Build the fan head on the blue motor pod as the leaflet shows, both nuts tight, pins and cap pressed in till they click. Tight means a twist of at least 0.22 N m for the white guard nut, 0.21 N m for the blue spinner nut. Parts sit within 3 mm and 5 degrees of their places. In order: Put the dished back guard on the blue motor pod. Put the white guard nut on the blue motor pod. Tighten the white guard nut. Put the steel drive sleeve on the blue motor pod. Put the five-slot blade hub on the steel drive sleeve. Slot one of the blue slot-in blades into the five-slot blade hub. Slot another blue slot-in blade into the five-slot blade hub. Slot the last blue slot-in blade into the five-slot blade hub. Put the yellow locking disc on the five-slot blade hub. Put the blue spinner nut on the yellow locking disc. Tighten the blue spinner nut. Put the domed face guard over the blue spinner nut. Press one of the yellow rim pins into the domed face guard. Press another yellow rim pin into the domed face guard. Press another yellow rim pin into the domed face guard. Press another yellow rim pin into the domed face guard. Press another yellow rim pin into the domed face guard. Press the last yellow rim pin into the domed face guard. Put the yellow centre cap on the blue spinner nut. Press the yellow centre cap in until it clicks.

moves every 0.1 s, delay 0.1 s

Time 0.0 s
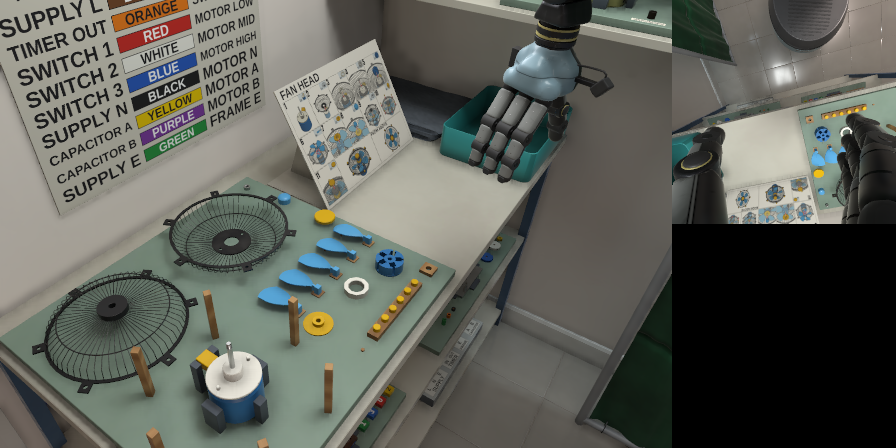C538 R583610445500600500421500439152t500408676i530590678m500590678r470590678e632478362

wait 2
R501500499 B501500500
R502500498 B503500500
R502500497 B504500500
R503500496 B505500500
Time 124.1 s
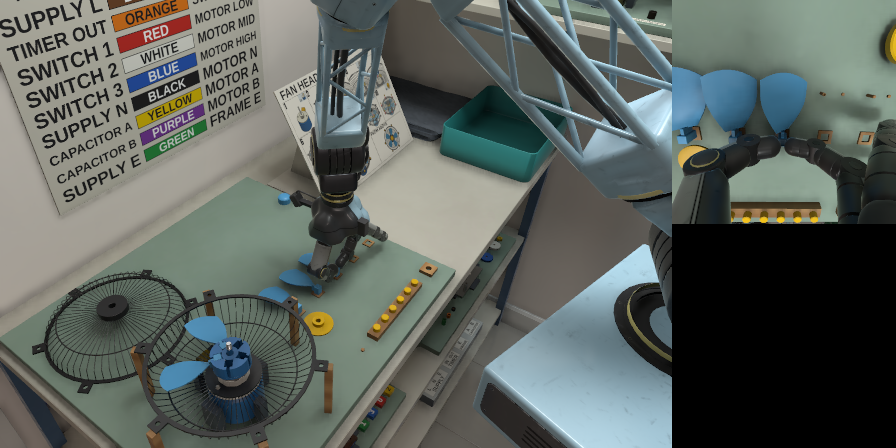C538 R503679440501600502558498581004t500484658i530620661m500511660r470623658e516510382

Ri500497502r500494505
Rt500505498i500497502m500493497r500492506
Ri500498501m500492497r500492506
Rt500505498i500502498m500492496r500503497
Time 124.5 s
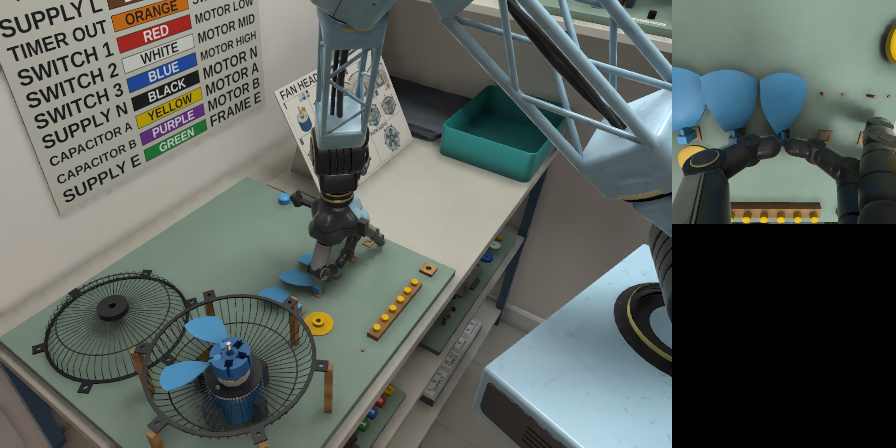C538 R503679440501600502558498581004t500484658i530611668m500511660r470614666e516511382

Ri500503498r500505496
Ri500503498
Rr500505496
Ri500502498r500505496
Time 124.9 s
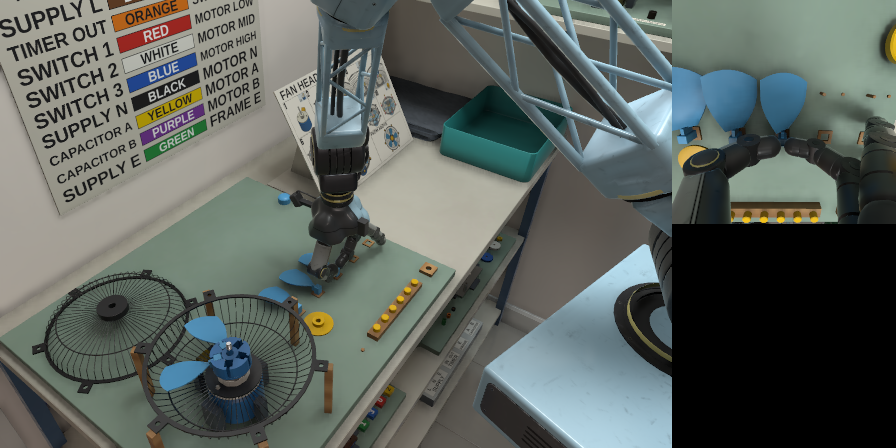C538 R503679440501600502558498581004t500484658i530611668m500511660r470618663e516510382

Rr500505496
Ri500503497r500505495
hold
hold
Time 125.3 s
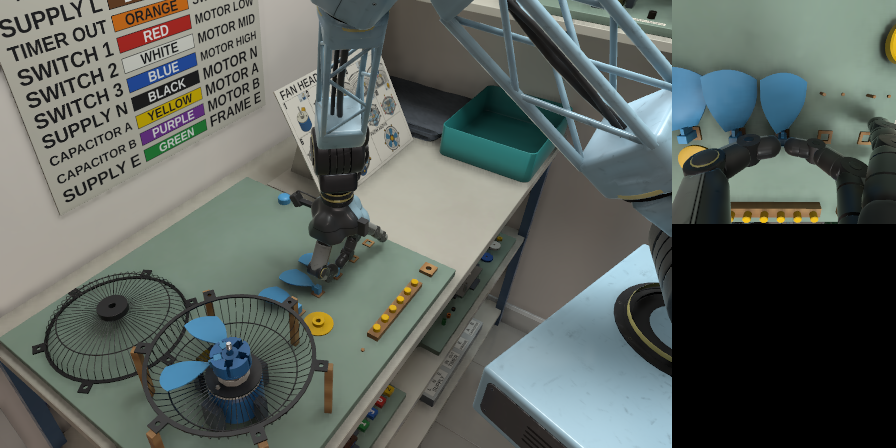C538 R503679440501600502558498581004t500484658i530612666m500511660r470623658e516510382

hold
R500492500
R500482500500499500500
R499468498500495500500
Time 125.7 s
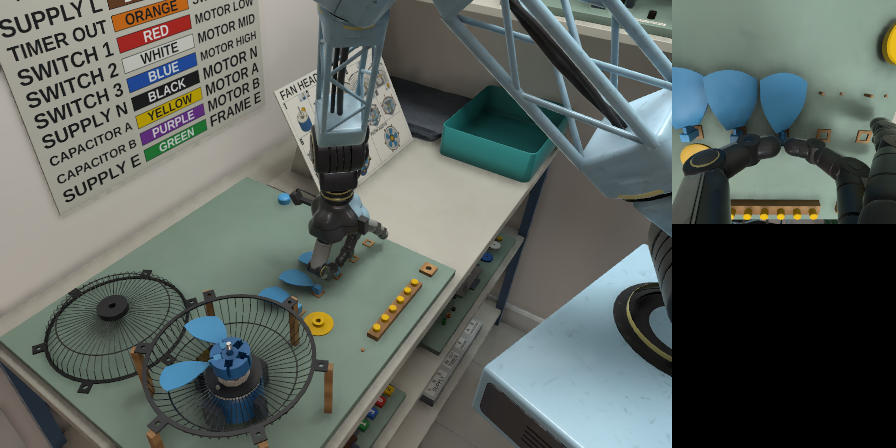C538 R503677440501600502558498582003t500484658i530614665m500511660r470625656e517510381

R497459494500489500500e518475474
R493457489500478500500
R491462483500467500500
R490472480500459499500
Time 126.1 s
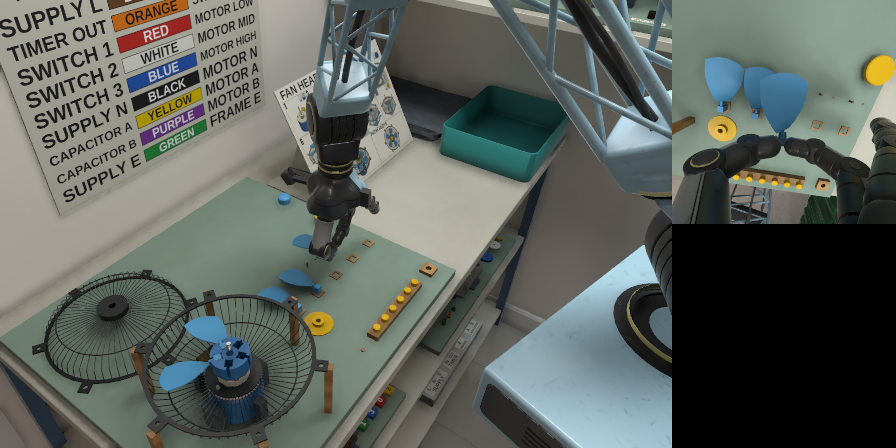C538 R501660437500600502537498593003t500484658i530614665m500511660r470625656e525500372

R489481478500456499500
R487487477500456500500
R488489478500456500500
R489490478499456500500
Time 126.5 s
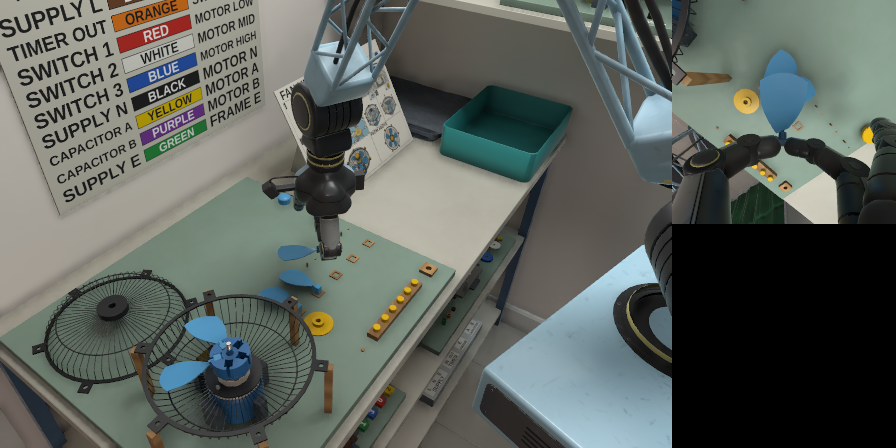C538 R497652427498600503473497596003t500484658i530614665m500511660r470625656e536490370

R488491477499456500500e514491502
R488492478500456500500
R488491478500456500500
R489491478499456500500
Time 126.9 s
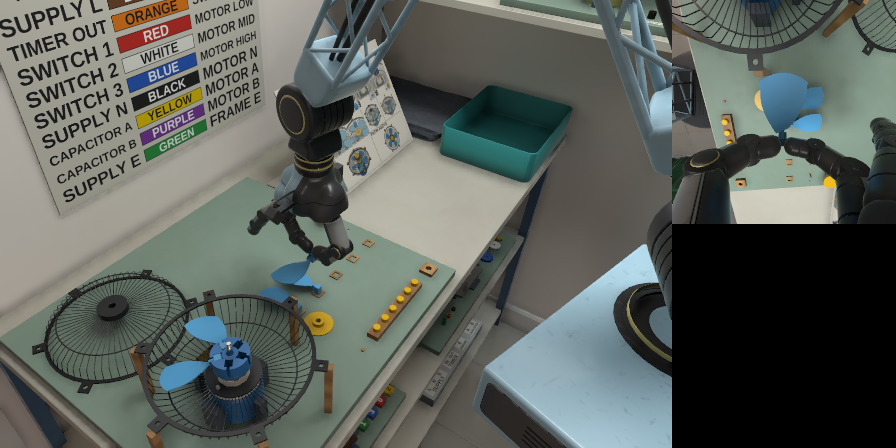C538 R492648417497600502419496559003t500484658i530614665m500511660r470625656e543486370

R489491478499456500500
R488492478500456500500
R488491478500456500500
R488491478500456500500
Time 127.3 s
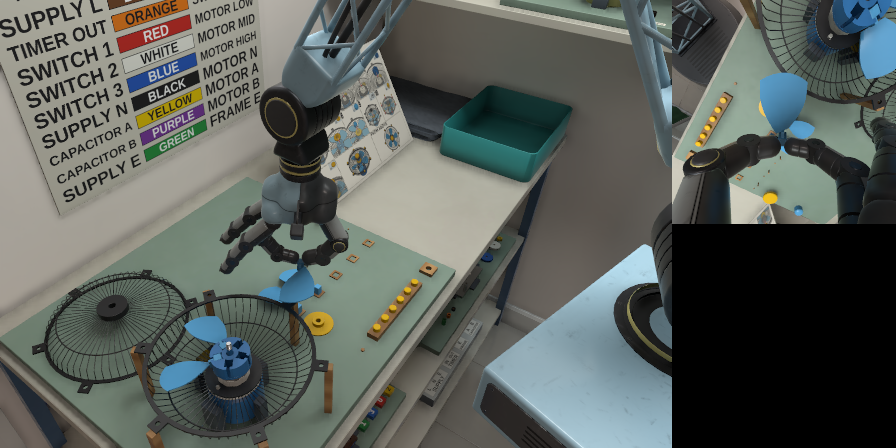C538 R486644407497600500401497488003t500484658i530614665m500511660r470625656e549483373

R488491478499456500500e506497503
R488491477499456500500
R488491477500456500500
R488491478500456500500
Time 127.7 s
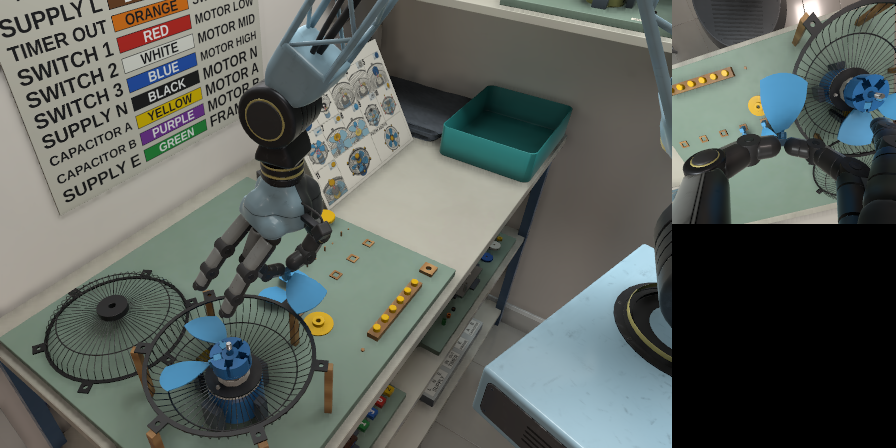C538 R482641398497600498424497435003t500484658i530614665m500511660r470625656e551482374

R488491478499456500500
R488491478499456500500
R488491478500456500500
R488491478500456500500
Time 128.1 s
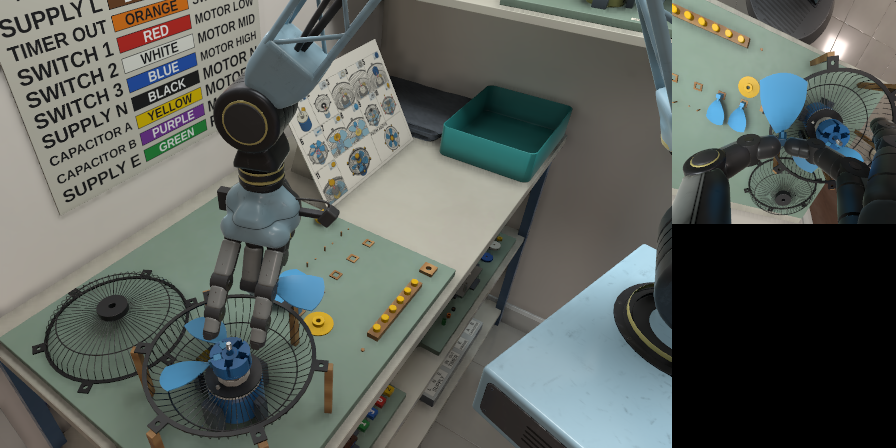C538 R477637388499600497480497402003t500484658i530614665m500511660r470625656e553482376

R488492478500456500500e499502503
R488493478499456500500e497503502
R488495477499456500500e495504505
R490501480500460500500
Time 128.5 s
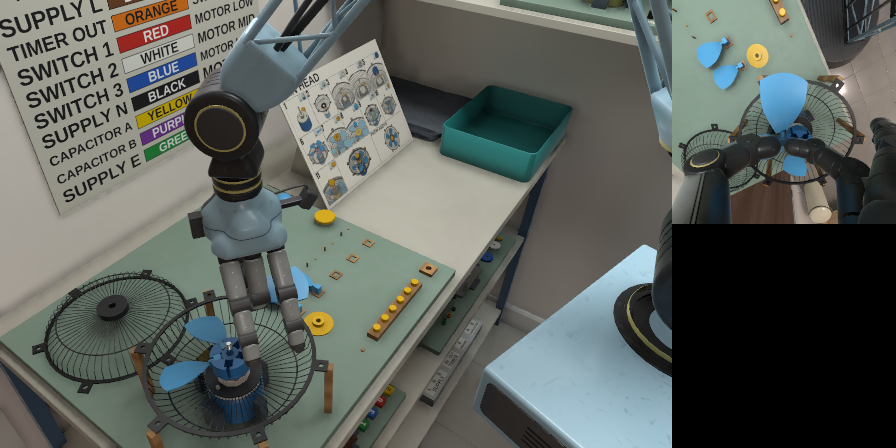C538 R472633379501600497545497411003t500484658i530614665m500511660r470625656e552482377

R491509483500466500500
R493519486500474500500
R495527490500482500500
R497526495499491501500
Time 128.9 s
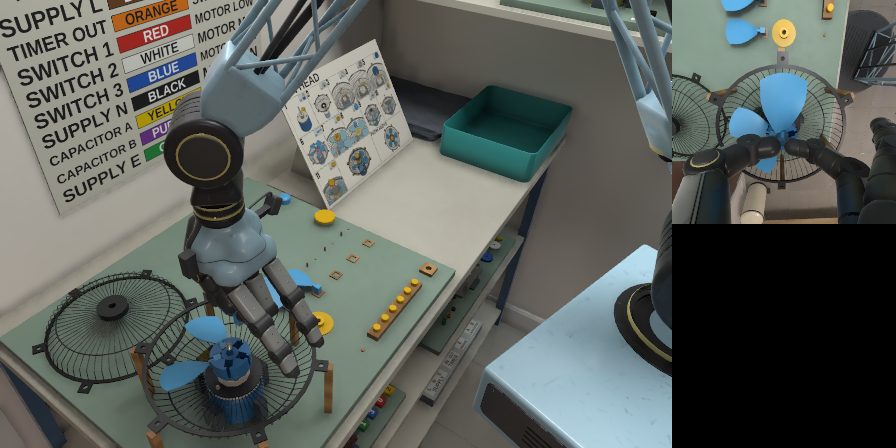C538 R469639372503600499581497441003t500484658i530614665m500511660r470625656e547486381

R499520499499497501500
R501510500
hold
hold
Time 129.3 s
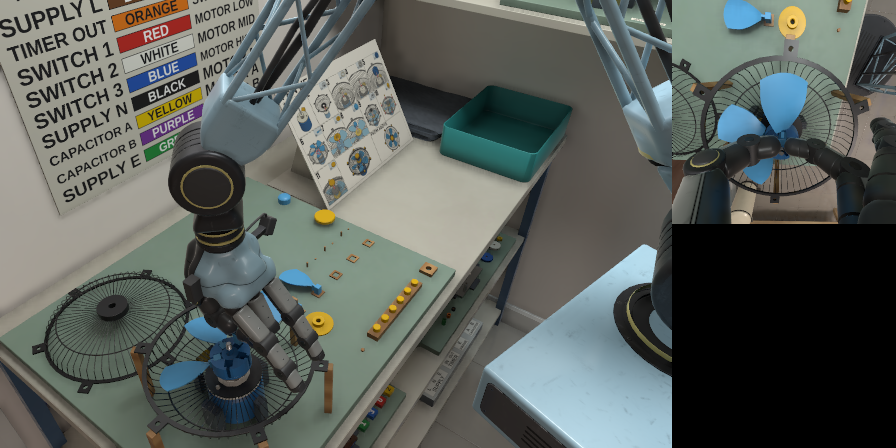C538 R468646371502600498584497445003t500484658i530614665m500511660r470625656e541490383

hold
R500503500501499500500
R500506500501499501500
R500506500501499501500
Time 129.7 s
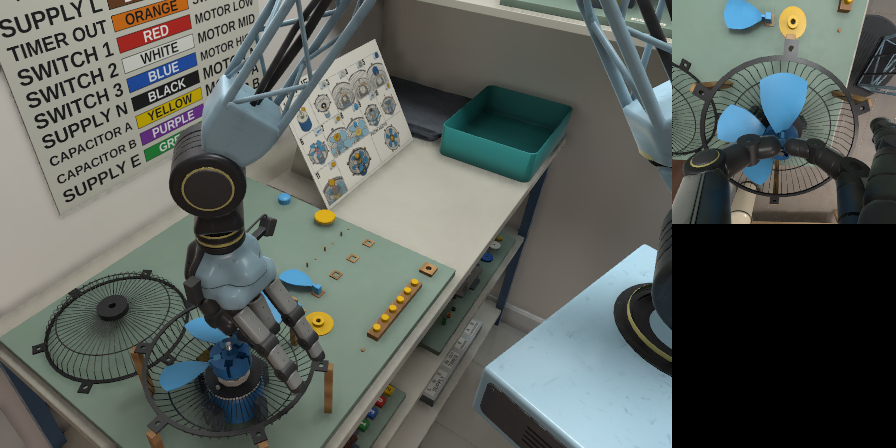C538 R468647371502600499584497446003t500484658i530614665m500511660r470625656e541490383

R500505501
hold
hold
hold
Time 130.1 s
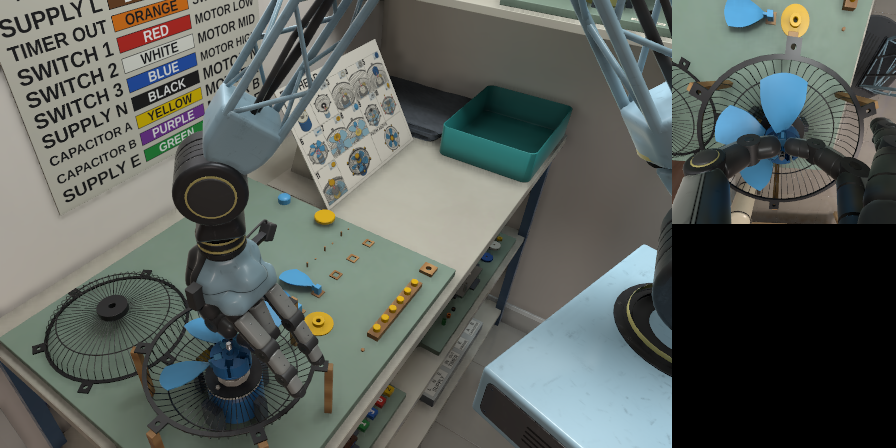C538 R468649371502600499584498446003t500484658i530614665m500511660r470625656e540491383

R501502500
R501505500500501500500
R500507500
R500506500
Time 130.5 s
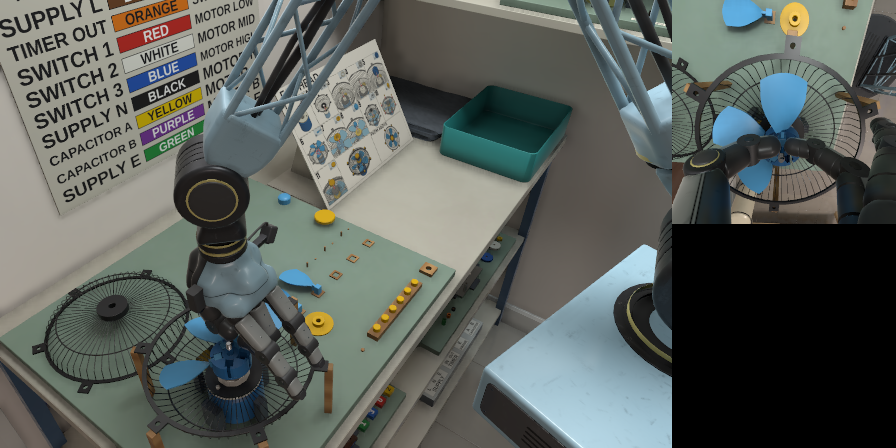C538 R468650371502600499584498446003t500484658i530614665m500511660r470625656e539491383

R500503500
hold
hold
hold
Rt500503499i500503498m500496498r500499501
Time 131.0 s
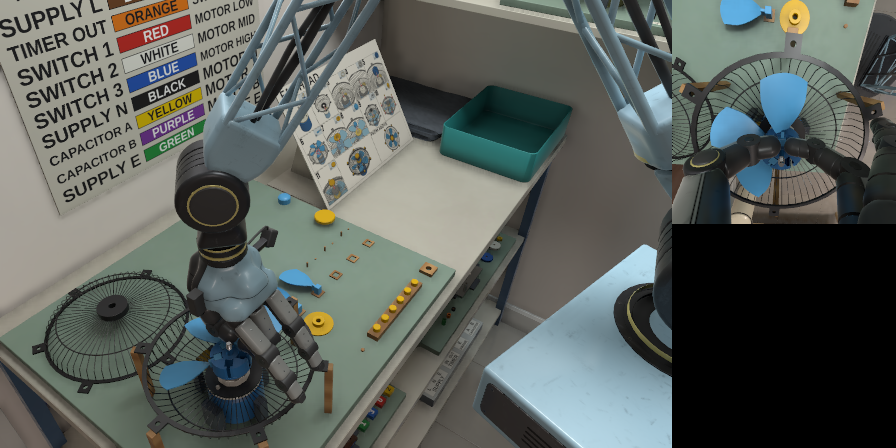C538 R468651371501600499584498446003t500484658i530614665m500511660r470625656e538492383

R501499500t500499500i500501500m500499500r500501500
Ri500499500m500501500r500501500
R500499500i500498501r500499500
R500496500t500498500m500502500r500501499
R499493500t500497500i500503498m500505500r500499500
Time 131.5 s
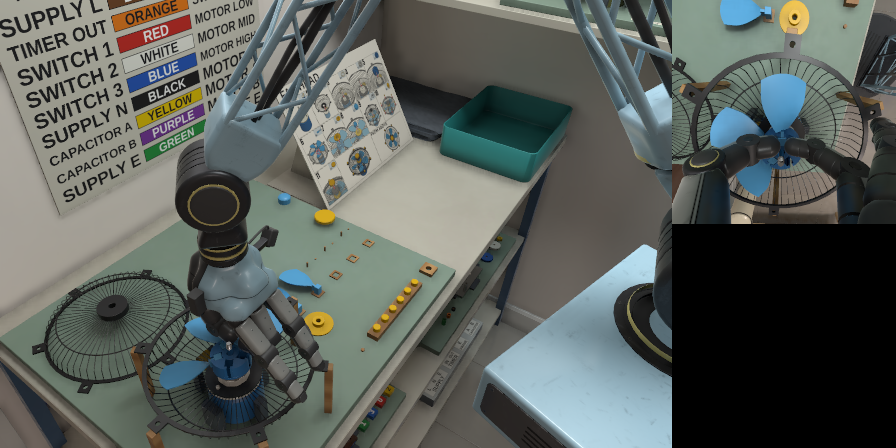C538 R468651371501600499584498446005t500483658i530613665m500511660r470626656e538492383

R497493502t500494500i500507495m500508500
R494496505i500508494m500508500
R492499506i500507495
R492501506t500499499i500505496r500500501
